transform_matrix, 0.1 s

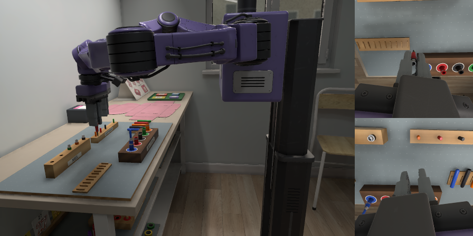R 582 -37 939, 0 0 -100, 20 -98 0, 19. L 533 150 957, 1 0 -100, -22 -98 0, 12. Base. Camera 158 915 1183, 13 -96 -26, -99 -13 -3
right matrix: 0.981 0.195 -0.002 0.582 0.195 -0.981 0.003 -0.037 -0.002 -0.003 -1.000 0.939; gripper: 0.019
left matrix: 0.975 -0.220 0.008 0.533 -0.220 -0.976 0.003 0.150 0.007 -0.005 -1.000 0.957; gripper: 0.012
base: 0.000 0.000 0.000

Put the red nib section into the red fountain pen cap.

right matrix: 0.981 0.195 0.003 0.626 0.195 -0.981 0.001 -0.082 0.003 0.000 -1.000 0.914
left matrix: 0.975 -0.220 0.000 0.483 -0.220 -0.975 0.000 0.104 0.000 0.000 -1.000 0.959; gripper: 0.000
